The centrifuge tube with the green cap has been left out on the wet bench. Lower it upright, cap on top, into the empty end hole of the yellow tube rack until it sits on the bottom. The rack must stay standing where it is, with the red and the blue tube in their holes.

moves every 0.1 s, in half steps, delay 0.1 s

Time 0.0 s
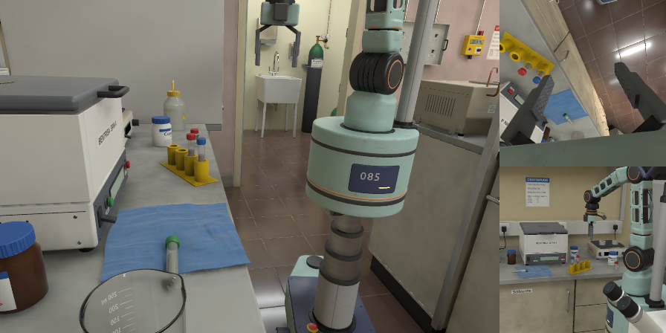C519 R517505459500600500600500499080e591407504

hold
R494504489
R483510469498500500500
R468522439494498499500
R453532412490496500500
R442540394486494499500
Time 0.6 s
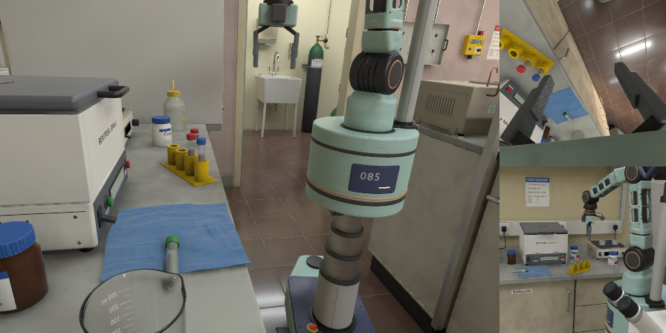C519 R514507454500600498600500499080e585408499

R436546385482494499500
R432550380480492498500
R431554380478492498495
R430556382476492498500
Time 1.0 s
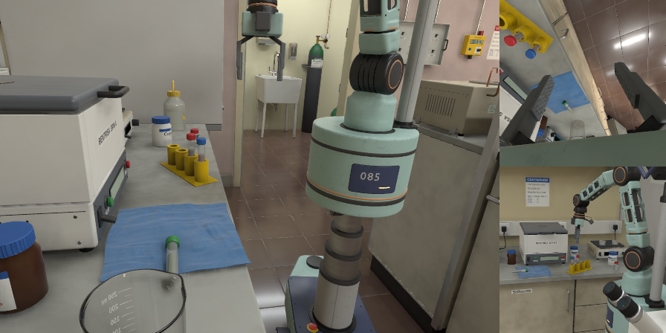C519 R505514438501600491600499502080e575412490

R430558382476492500494
R430560383474492499500
R432562384474492499494
R434564384474492499500
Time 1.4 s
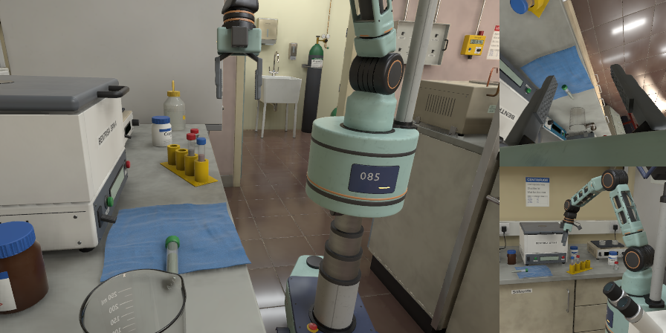C519 R493524416504597477600498508065e557422476

R433566386474490499494
R437570387476490500500
R439574387476492500495
R445578388478492498500
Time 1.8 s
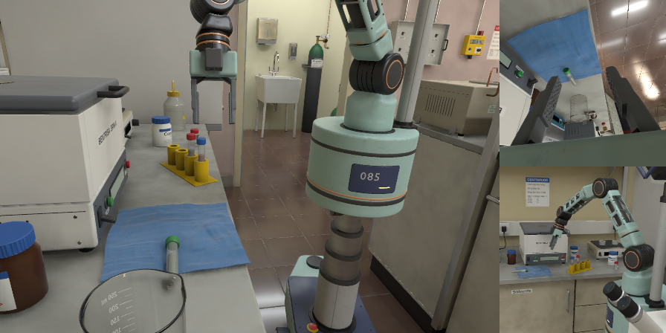C519 R483534400506594466599499512057e546432470

R449582391478494498496
R457586392482494499500
R462592395484496499500
R473592404488496500500
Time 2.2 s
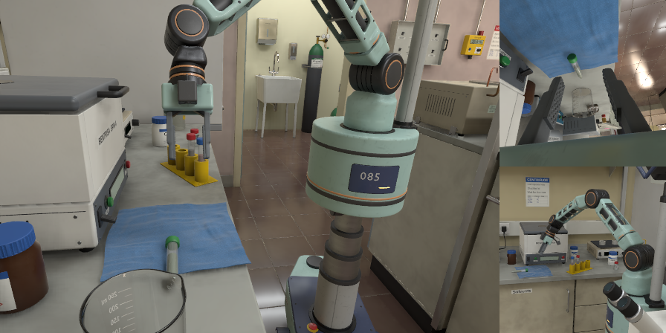C519 R475547382509589456599499517047e533448462

R485586416
R494572434
R498554453
R501536472
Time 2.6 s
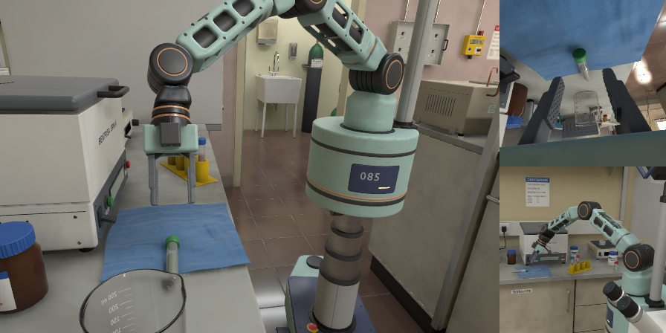C519 R471561368510587452598499519048e526465454

R501518486
hold
hold
hold
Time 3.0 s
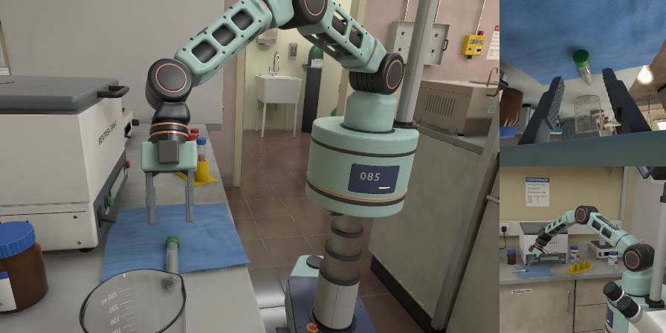C519 R471566364510587451598500518047e526470451

R505512485500500500492
R508526469500498500485
R511538459
R509540463500496502479
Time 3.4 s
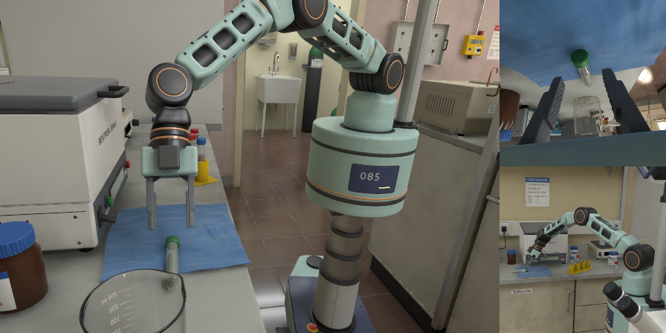C519 R472568361510587451598500519040e526472450

R507538473
R505534483
R502528490
R501522492
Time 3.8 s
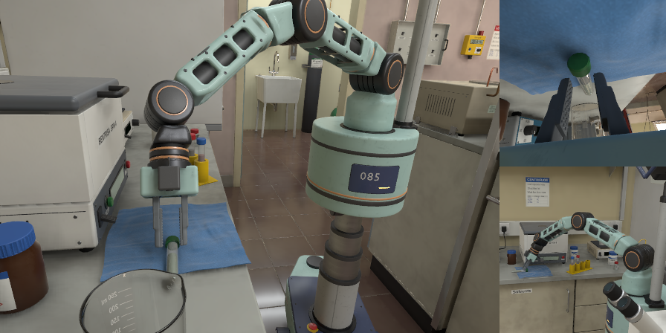C519 R473575357510587451598500520026e526479446

R503516492
R503510496
hold
hold
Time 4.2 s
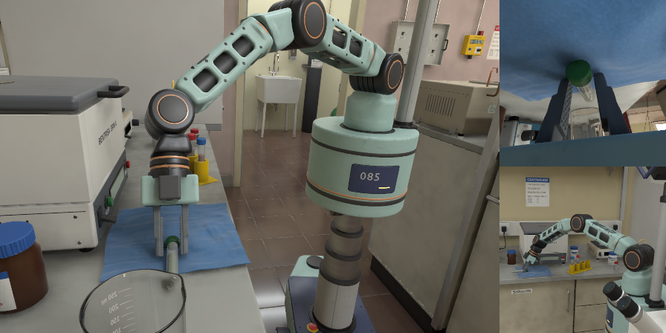C519 R473578356510587451598500520026e525482445

hold
R500500502500500500490
R500500502500500500490
R500500502500500500490
hold
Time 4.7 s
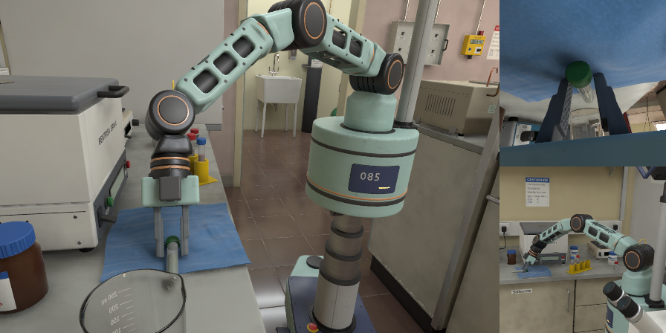C519 R473578356510587451598500520020e525482445

R500500500500500500490
hold
hold
R499500504500500500494
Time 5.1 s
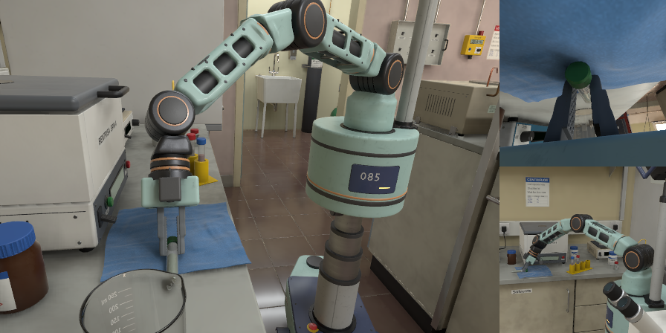C519 R473578355510587451598500521015e525482445

R500500500
hold
R498498500
hold
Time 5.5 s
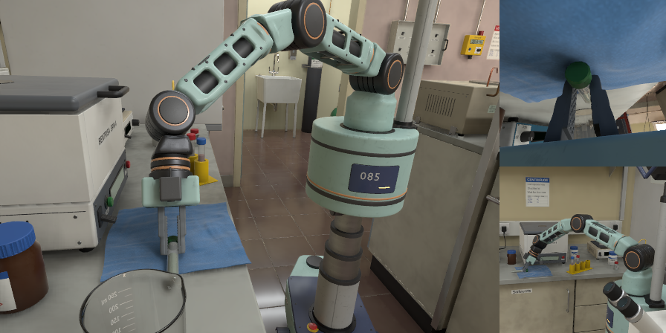C519 R473578356510587451598500521015e525482446

hold
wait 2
R502500500
R502492502
R503476505500498500500
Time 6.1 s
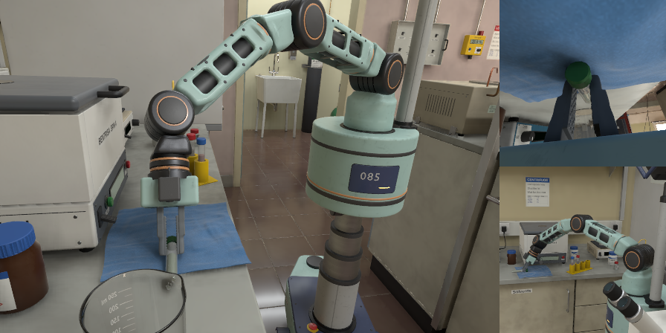C519 R473578355510587451598500520015e525482445

R502452511503494505500
R502426523508488514500
R503406539512480523500
R504396556515474529500
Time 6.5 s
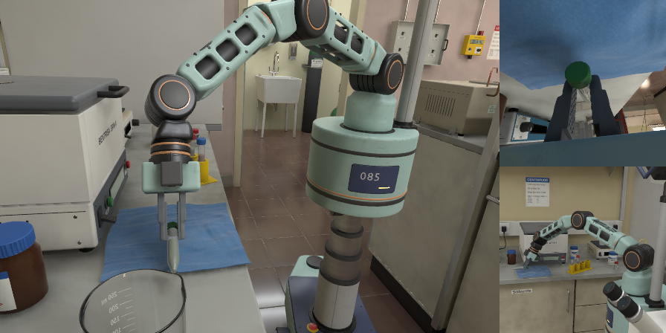C519 R473570357508588453597504524015e527477446

R504396568519470532500
R500402575520470534500
R499410581520470534500
R497418585520470534500
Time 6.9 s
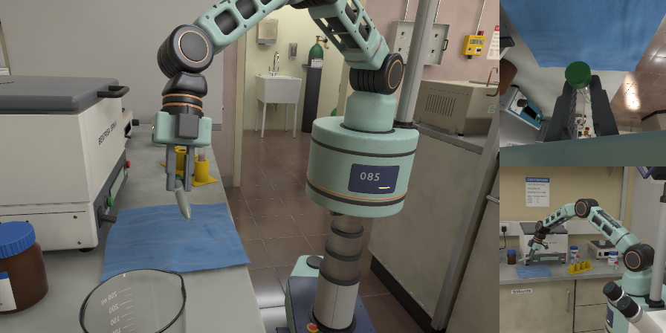C519 R474554368499593463590517540015e534459450

R496424587518470534500
R494432588521470532500
R492436588520470534500
R490442590520470534500
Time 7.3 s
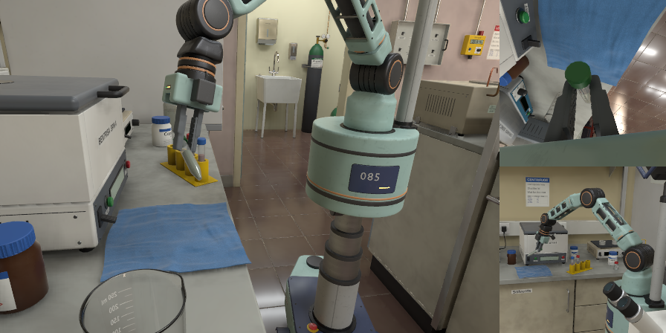C519 R473542382486595471577528557015e542444456

R487446593518470534500
R487450591518468534500
R486456589520468534500
R485458591520468534500
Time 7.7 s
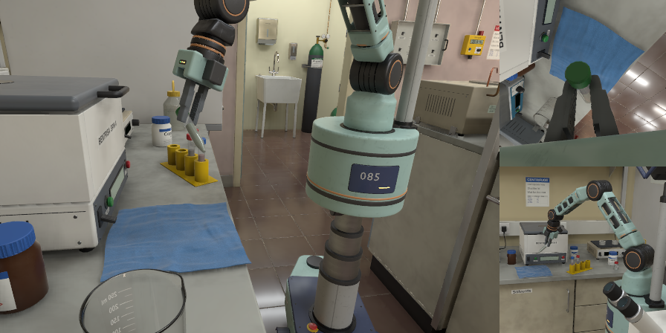C519 R470532399471593478557535574015e552431465

R483462592520470534500
R481466594518470534500
R478470596518470534500
R476474597518470534500
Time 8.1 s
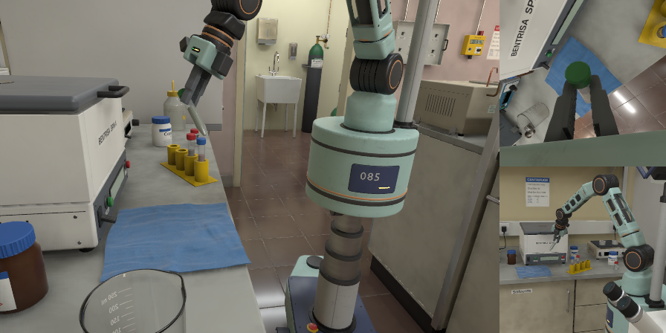C519 R468527412458589481539536585015e557425470

R474480599518470534500
R470484598520470534500
R468490600520470534500
R466494597518470534500
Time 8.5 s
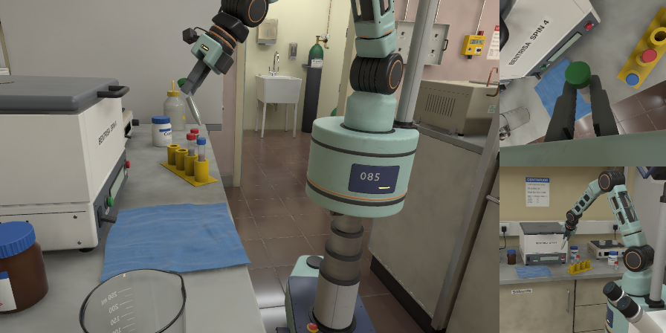C519 R463524429443580482514531594015e564419477

R464502599518470534500
R462508599518470534500
R460518598518470534500e497512471
R458526598518470534500e480522464
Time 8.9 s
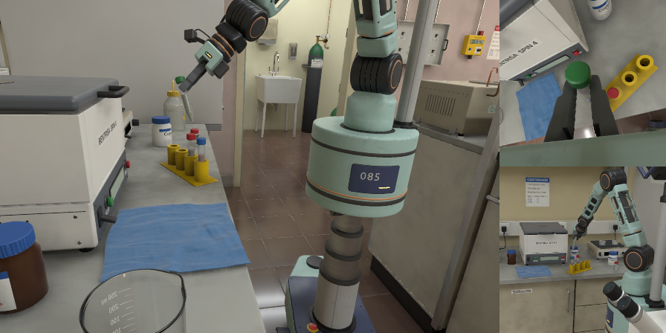C519 R457525443433572479495523597015e565418477

R454538597518470534500e459536456
R448554594520470534500e437554446
R451564578518472534500e423568441
R458570563515476529500e419576443
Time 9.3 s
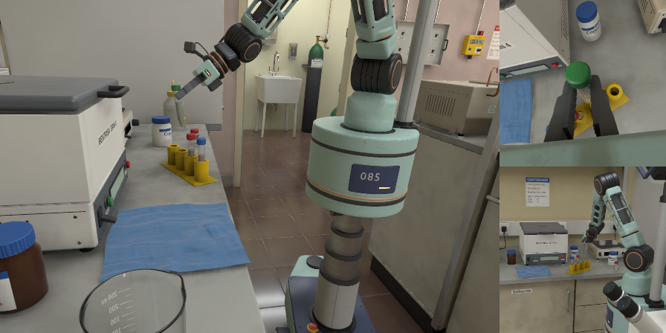C519 R450531459425561474475509596015e560423471

R472564540510482522500
R484552521
R492534511
hold
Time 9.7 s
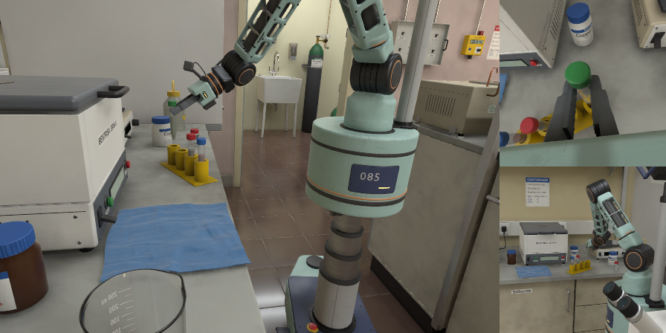C519 R445542465421554470465500594015e548434463

hold
hold
R502500498
hold
hold
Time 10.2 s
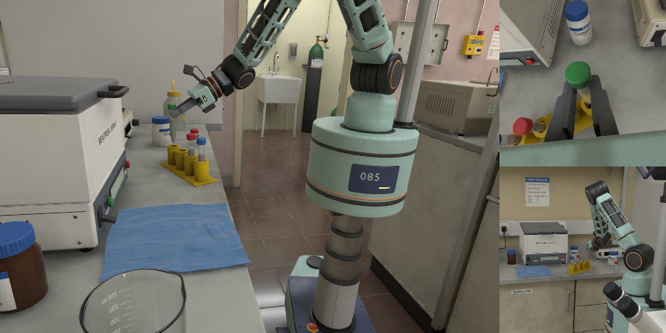C519 R445543466421553470465500594015e547437461

hold
R500502500
R500506500
R500510500
R500514500
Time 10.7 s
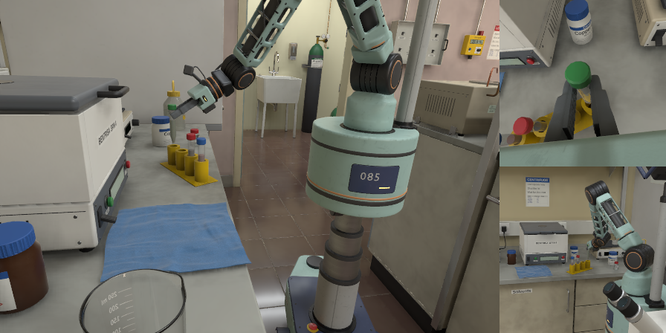C519 R445543465421553470465500594015e546437461

R500514500
R500514500
R500514500
R502514500
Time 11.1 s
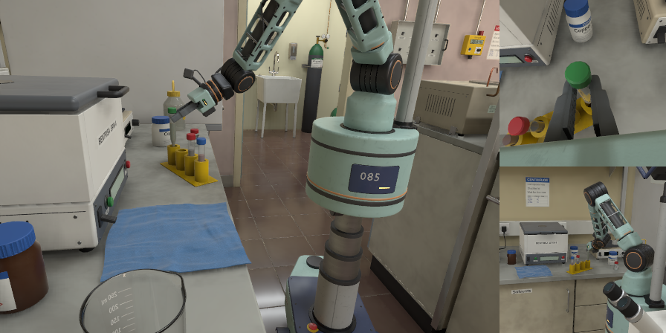C519 R445546465421553470465500593015e545439460

R502514500
R500514500
R500514500
R500516502
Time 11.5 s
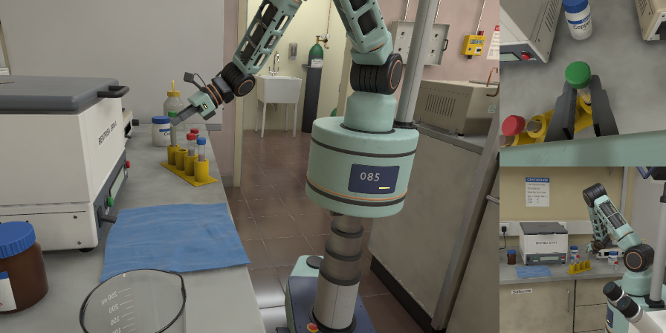C519 R445548465421553470465500594015e544441458

R500516502
R501514504
R500514500
R500514498
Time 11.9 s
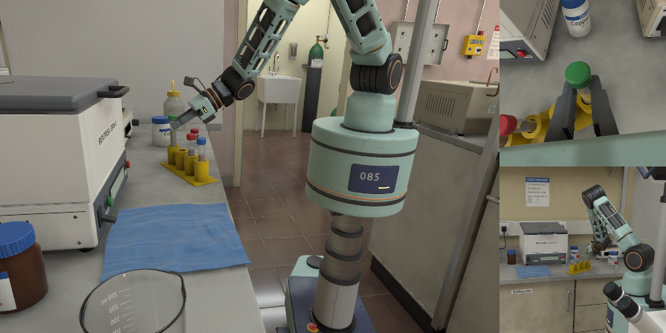C519 R445551466421553470465500594015e542443457

R500514500
R500514500
R502514500
R502514500
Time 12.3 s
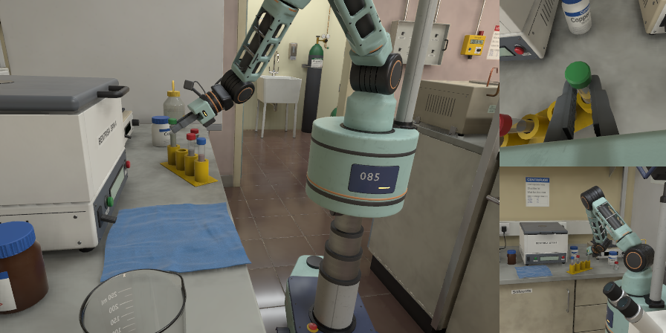C519 R445553465421553470464500593015e541445456

R500514502
R500516502
R500516502
R500514502
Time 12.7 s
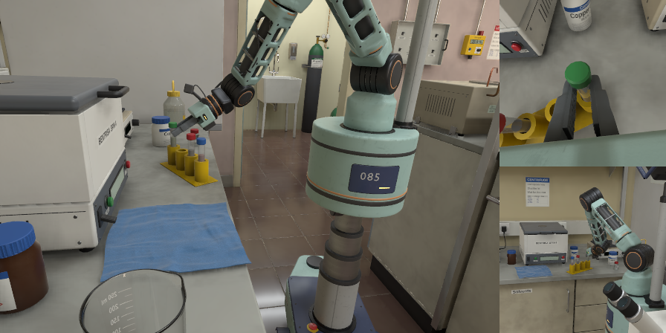C519 R445556465421553470465500593015e540447455

R500512502
R500512500
R502512500
R502512500
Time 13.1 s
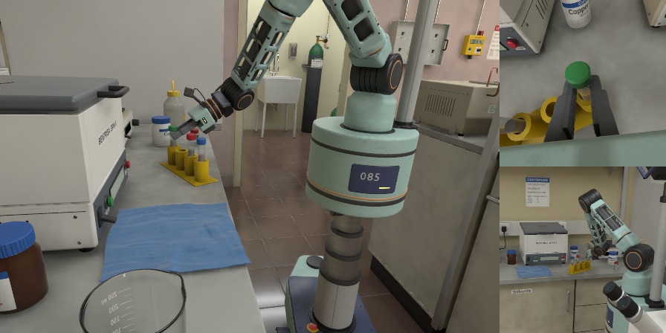C519 R445558465421553470465500594015e539449454

R500500500500500500500
hold
hold
hold
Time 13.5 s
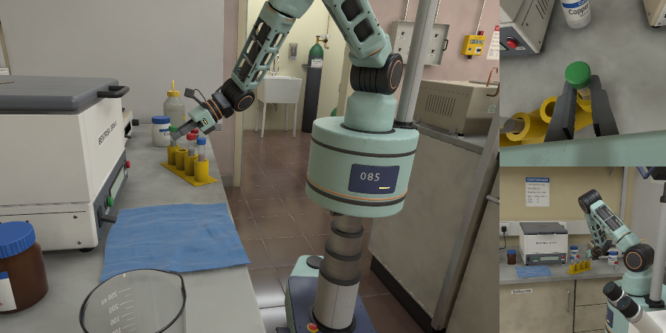C519 R445558465421553470465500594015e539449454

hold
hold
R500500500500500500520
hold
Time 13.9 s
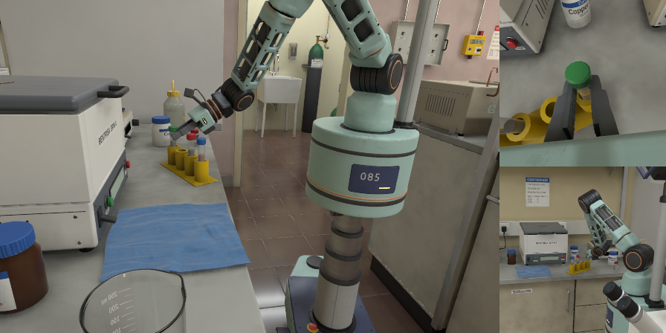C519 R445558465421553470465500594015e539449454

hold
R500500500
hold
hold
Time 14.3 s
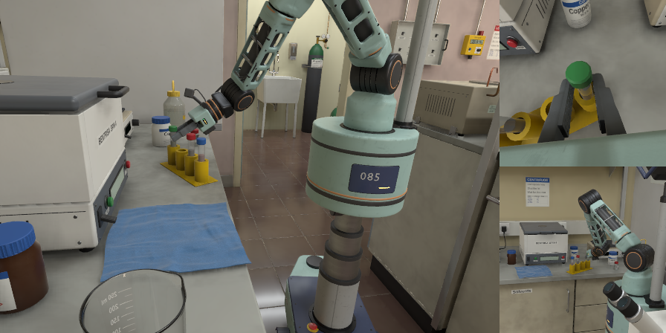C519 R445558465421553470465500594035e539449454

hold
R506496503
R513490504
R529480509
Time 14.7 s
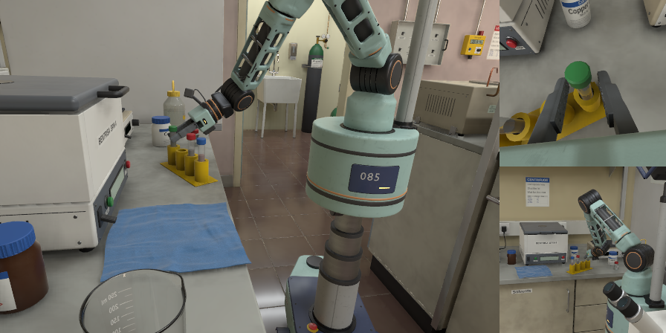C519 R445558465421553470465500594035e539449454

R544468514500500500527
R558458519
R569448521500500500540
R574442520500498500540
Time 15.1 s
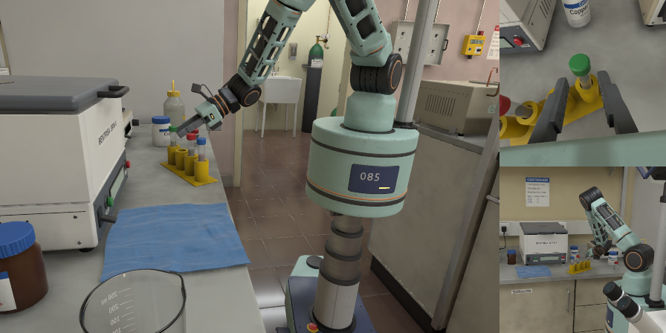C519 R451554467421553470465500594035e543444455

R570440517500498500540
R556444514500500500536
R541454511
R525468507
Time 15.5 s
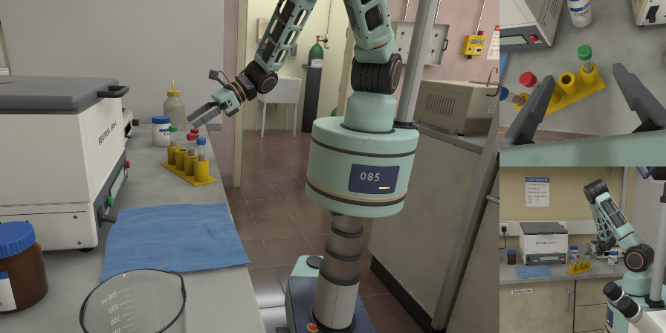C519 R462545470421553470464500593075e553434460

hold
hold
hold
hold
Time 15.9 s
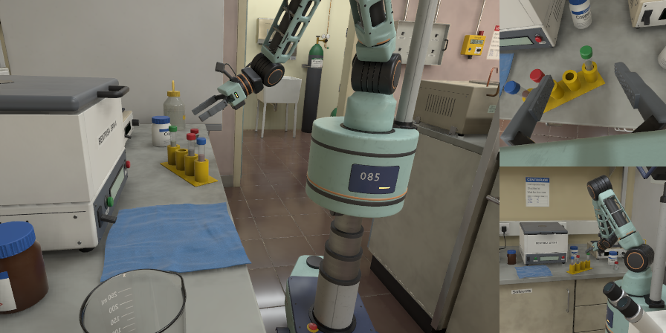C519 R465541471421553470465500594080e557429462

hold
hold
hold
hold
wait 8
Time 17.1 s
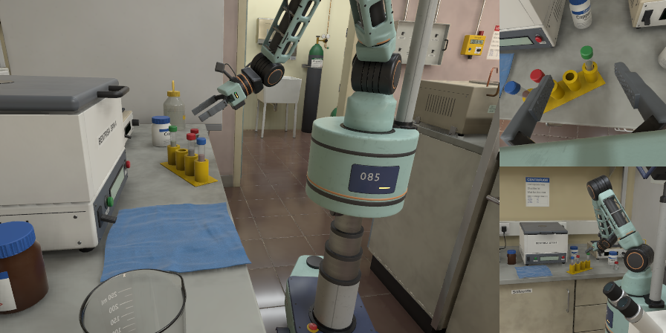C519 R465541471421553470465500594080e557429462

hold
R500498500
R502498498
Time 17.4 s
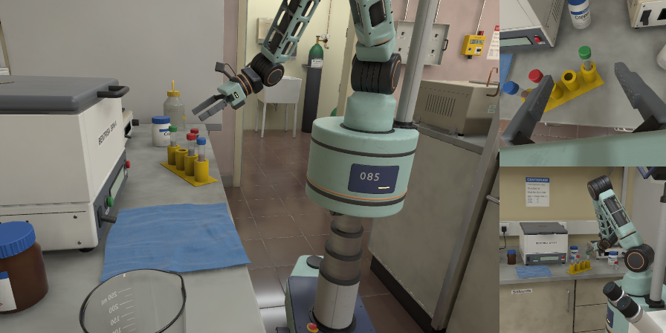C519 R465541471421553470465500594080e557429462

hold
hold
R500500500
done
